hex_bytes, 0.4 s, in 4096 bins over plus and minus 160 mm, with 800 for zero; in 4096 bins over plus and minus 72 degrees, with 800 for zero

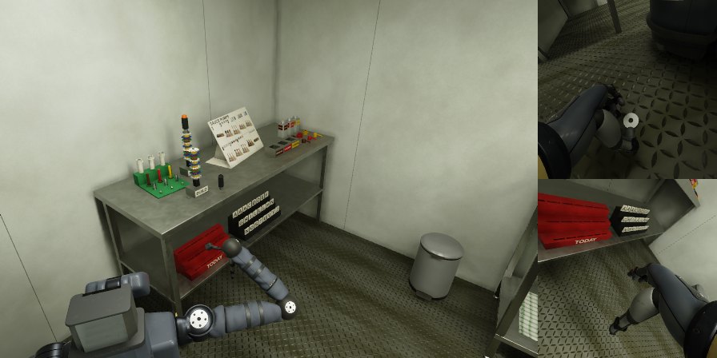R -128 1002 1079, 0 100 0, 17 0 99, 96, tips 15 -12 123, 21 106 124, 4 106 125, -13 107 122, -28 104 102. L -890 1574 725, 30 93 -23, -62 0 -79, 30, tips 16 -16 107, 16 -78 108, 6 -44 74, -10 -40 66, -22 -39 60. Base. Camera 1613, 1 46 89, 100 -2 0

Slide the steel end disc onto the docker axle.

8008008008008008000008008008008008008008008008008008008008008008007527DB9B4800800800B377FA81A8057FA7F080780080080080080080080580080C800800800
